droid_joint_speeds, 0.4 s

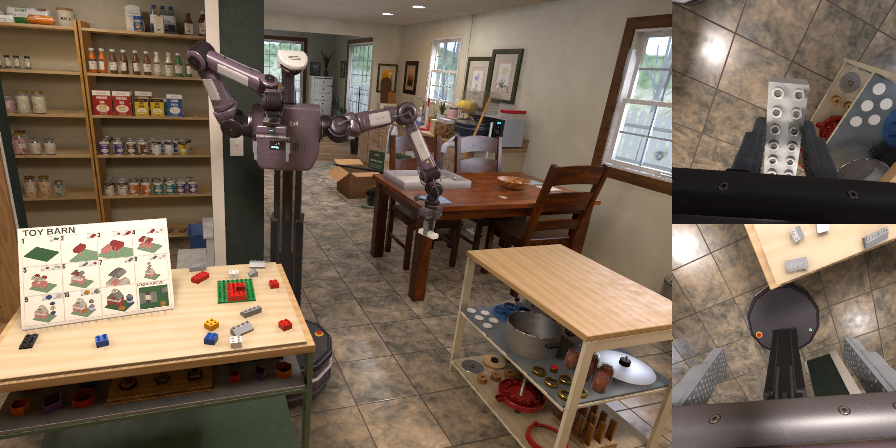R joints 158 22 -114 127 -51 51 -158, 307 -35 446, 0 0 -100, -2 -100 0, 110. L joints 28 111 -106 86 -14 21 114, 67 674 81, 0 0 -100, -58 82 0, 30. Torso joints 887. Base. Camera 2019 152 789, -94 4 -33, 3 100 5

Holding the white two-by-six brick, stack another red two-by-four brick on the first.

[-0.30, 0.12, -0.13, 0.08, -0.17, -0.36, 1.05, 0.25, 0.00, 0.00, 0.00, 0.00, 0.00, 0.00, 0.00, 1.00, 0.000, 0.000, 0.000, 0.000]
